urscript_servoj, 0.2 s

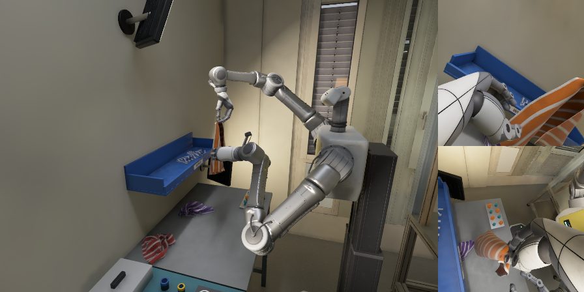R joints 130 36 -113 54 -40 105 -5, 634 -37 608, 36 30 -88, -68 -56 -47, 0, tips 19 54 132, 25 68 135, 7 58 137, -11 57 132. L joints 36 34 -29 143 15 -82 119, 581 73 464, 41 -85 -34, -90 -43 0, 35, tips 14 -25 134, 25 -77 136, 7 -77 136, -11 -77 131. Torso joints 852. Base. Camera 216 1178 831, 31 -91 -28, -95 -32 -1
servoj([2.2773, 0.6279, -1.9789, 0.9490, -0.7021, 1.8280, -0.0820]) # right
rq_move(255) # right
set_thumb([0.019, 0.054, 0.132]) # right
set_index([0.025, 0.068, 0.135]) # right
set_middle([0.007, 0.058, 0.137]) # right
set_ring([-0.011, 0.057, 0.132]) # right
servoj([0.6302, 0.5923, -0.5030, 2.5009, 0.2622, -1.4233, 2.0783]) # left
rq_move(168) # left
set_thumb([0.014, -0.025, 0.134]) # left
set_index([0.025, -0.077, 0.136]) # left
set_middle([0.007, -0.077, 0.136]) # left
set_ring([-0.011, -0.077, 0.131]) # left
set_torso([0.852])
set_base([0.000, 0.000, 0.0000])

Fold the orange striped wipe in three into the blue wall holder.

servoj([2.2665, 0.6370, -1.9848, 0.9485, -0.7121, 1.8214, -0.0966]) # right
set_thumb([0.020, 0.070, 0.125]) # right
set_index([0.023, 0.057, 0.132]) # right
set_middle([0.006, 0.049, 0.132]) # right
servoj([0.6532, 0.4942, -0.6019, 2.4736, 0.1057, -1.4827, 2.1300]) # left
set_index([0.024, -0.076, 0.136]) # left
set_middle([0.007, -0.076, 0.135]) # left
set_ring([-0.011, -0.078, 0.131]) # left
set_base([0.000, 0.000, -0.0001])
